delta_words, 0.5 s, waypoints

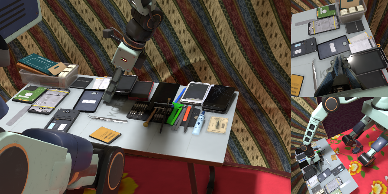R -124 621 1173, -43 90 10, 23 0 97, 9. Camera 644, -1 48 88, 100 2 0

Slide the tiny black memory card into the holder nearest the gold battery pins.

R right 0 tipaway 0 open 5
